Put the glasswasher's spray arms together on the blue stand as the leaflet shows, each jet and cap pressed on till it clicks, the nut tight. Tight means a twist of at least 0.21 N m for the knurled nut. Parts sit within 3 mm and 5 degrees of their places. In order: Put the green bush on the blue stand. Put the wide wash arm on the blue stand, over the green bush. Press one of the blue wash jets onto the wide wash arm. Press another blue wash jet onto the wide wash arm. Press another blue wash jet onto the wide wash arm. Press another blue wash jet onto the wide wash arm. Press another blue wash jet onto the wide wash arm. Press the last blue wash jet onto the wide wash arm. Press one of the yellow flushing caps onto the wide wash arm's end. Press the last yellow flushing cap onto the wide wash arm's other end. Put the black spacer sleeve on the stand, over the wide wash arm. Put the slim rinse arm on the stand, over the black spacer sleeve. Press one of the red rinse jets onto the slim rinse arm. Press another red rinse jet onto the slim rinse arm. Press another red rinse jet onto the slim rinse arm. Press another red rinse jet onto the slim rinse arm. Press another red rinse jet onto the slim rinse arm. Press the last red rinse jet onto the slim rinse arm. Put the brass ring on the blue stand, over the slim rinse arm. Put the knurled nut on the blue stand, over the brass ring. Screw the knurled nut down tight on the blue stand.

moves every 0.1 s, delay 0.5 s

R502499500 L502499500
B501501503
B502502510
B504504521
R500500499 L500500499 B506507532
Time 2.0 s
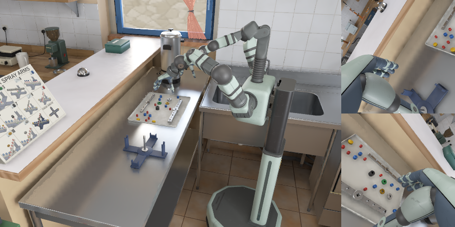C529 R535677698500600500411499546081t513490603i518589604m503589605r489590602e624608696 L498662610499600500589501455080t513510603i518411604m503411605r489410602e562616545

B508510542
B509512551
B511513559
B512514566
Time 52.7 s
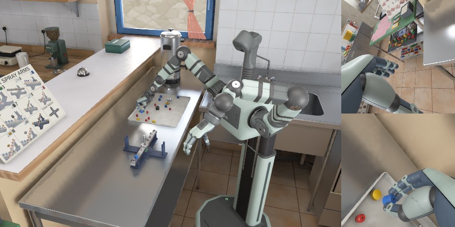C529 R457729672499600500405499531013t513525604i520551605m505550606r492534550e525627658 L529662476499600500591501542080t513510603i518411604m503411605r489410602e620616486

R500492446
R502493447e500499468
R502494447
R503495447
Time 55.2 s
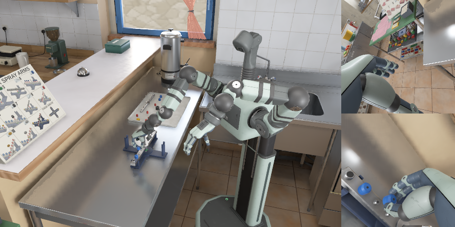C529 R461727565500600501405500531012t513525605i520551605m505549605r492536547e528633589 L530662475499600500591501542080t513510603i518411604m503411605r489410602e621616486

R502503498t499512496i499495498m500494497
R503507495499500501500t500519493i498491496m500490495
R503509495t501523491i498489495m500488494
R501509499t502523491i498489496
R501507501t502519493i499491497m499489495
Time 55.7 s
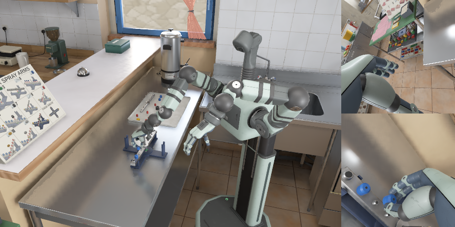C529 R460727566500600501405500531012t513525605i520551605m505549605r492536547e528633589 L530662475499600500591501542080t513510603i518411604m503411605r489410602e621616486

R501505502
R501504501
R500504501
R500505501
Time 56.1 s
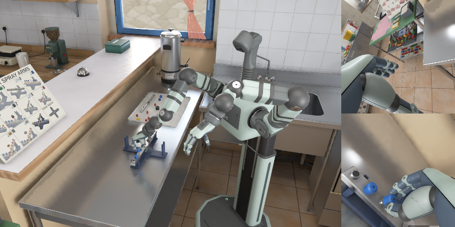C529 R461730563499600500405499531011t512526604i520550605m506549605r492536547e528635588 L530662475499600500591501542080t513510603i518411604m503411605r489410602e621616486

R501506502
R501507502
R501507502t502520493
R501507502t502523491i497490496m499488494
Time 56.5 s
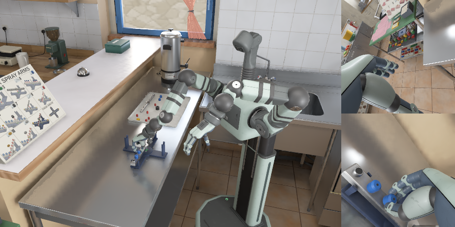C529 R461733564499600500405499531011t512526604i521550605m505549605r492536547e527636587 L530662476499600500591501542080t513510603i518411604m503411605r489410602e620616486

R501506501t503525490i497488496m499487494
Rt503527488i497488495m500487493
hold
Rt503521492i499491496m500490495
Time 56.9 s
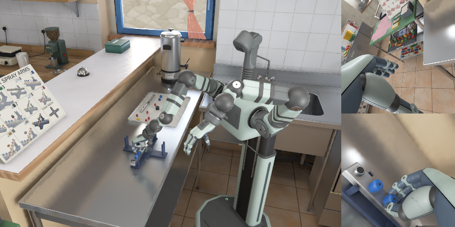C529 R461734564498600500405498531011t512526604i521550605m505549605r492536547e526638587 L530662475499600500591501542080t513510603i518411604m503411605r489410602e620616486

R501502500t500508498i500497499m498495498
R501500500500499500500t499500500i500501500m497500500
R501499501
Rt499500500i499501500m499501500
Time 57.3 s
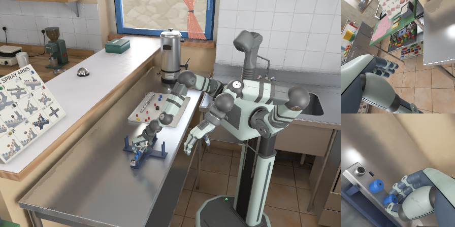C529 R461734564498600500405498531010t512526604i519549605m505548604r492536547e526638586 L530662475499600500591501542080t513510603i518411604m503411605r489410602e620616486

Rt500500499i500501500m499501500
R501498501t500498500i500503500m499503500
R501489501t500495499i500507500m500508500r500499502
R501479502t500498500i500504500m501505500r500499504
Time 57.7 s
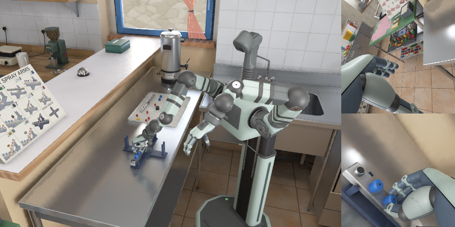C529 R461734564498600500405498531013t512524605i520550605m504549604r492536547e526638586 L530663475499600500591501542080t513510603i518411604m503411605r489410602e620616486

R502469507t501497500i500505500m501506500r500499504
R503464515m501503501r500499505
R507465530m501503501r500499504
R510471544r500499504
R512479553m501501500
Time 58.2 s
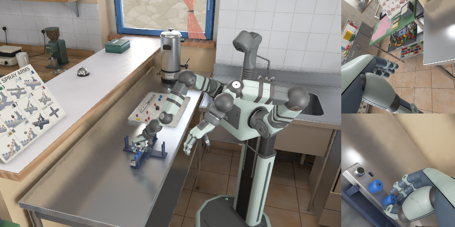C529 R461733563498600500405498530019t512522604i520554605m503552605r492536547e527637587 L530662475499600500591501542080t513510603i518411604m503411605r489410602e621616486

R512485556
R512490556
R512492557
R513494557
